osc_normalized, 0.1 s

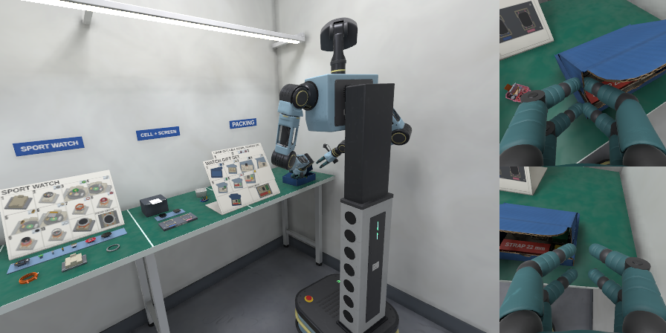R 428 -276 118, 78 11 -61, 22 -97 11, 14, tips 19 -15 131, 19 15 131, -19 15 131, -19 -15 131. L 447 -67 77, 76 -26 -59, -35 -93 -5, 0, tips 19 5 130, 19 -9 129, -19 -5 130, -19 6 130. Base. Camera -707 881 506, 86 -46 -23, -49 -87 -8

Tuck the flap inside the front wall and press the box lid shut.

[0.046, 0.019, 0.084, 0.010, 0.018, -0.008, 0.75, 0.000, 0.000, 0.000, 0.000, 0.000, 0.000, 0.000, 0.000, 0.000, 0.000, 0.000, 0.000, 0.000, 0.000, 0.000, 0.000, 0.000, 0.000, 1.00, 0.000, 0.000, 0.000, 0.000, 0.000, 0.000, 0.000, 0.000, 0.000, 0.000, 0.000, 0.000, 0.000, 0.000, 0.000]
